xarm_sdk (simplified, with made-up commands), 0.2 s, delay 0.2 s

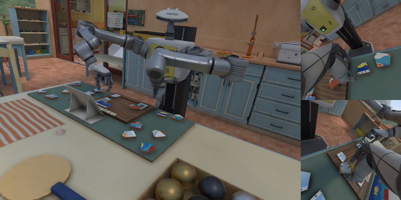R 551 -97 80, 0 3 -100, -41 91 2, 26, tips 14 21 134, 16 77 135, 7 48 68, -11 47 60. L 492 237 69, 1 -1 -100, 91 41 0, 33, tips 13 -17 134, 16 -85 135, 7 -47 80, -11 -43 71. Base. Camera 1250 690 444, -77 -52 -37, -58 81 8
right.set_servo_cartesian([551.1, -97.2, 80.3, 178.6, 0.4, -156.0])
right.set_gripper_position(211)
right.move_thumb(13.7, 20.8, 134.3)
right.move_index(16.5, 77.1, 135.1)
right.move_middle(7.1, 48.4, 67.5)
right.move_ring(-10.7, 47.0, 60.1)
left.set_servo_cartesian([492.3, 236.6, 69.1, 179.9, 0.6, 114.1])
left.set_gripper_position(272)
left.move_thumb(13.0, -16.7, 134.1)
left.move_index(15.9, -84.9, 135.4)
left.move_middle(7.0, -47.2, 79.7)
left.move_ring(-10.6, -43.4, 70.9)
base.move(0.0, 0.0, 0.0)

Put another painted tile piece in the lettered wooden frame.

right.set_servo_cartesian([536.2, -48.4, 70.1, 178.7, 0.2, -128.9])
right.set_gripper_position(90)
right.move_thumb(13.7, 29.9, 132.9)
right.move_index(17.4, 69.3, 133.5)
right.move_middle(7.1, 48.5, 67.5)
right.move_ring(-10.7, 47.1, 60.1)
left.set_servo_cartesian([485.9, 263.3, 54.4, 181.1, 0.2, 117.8])
left.move_thumb(12.6, -16.5, 134.1)
left.move_index(15.9, -84.8, 135.4)
left.move_middle(7.0, -47.4, 79.3)
left.move_ring(-10.6, -43.3, 70.3)
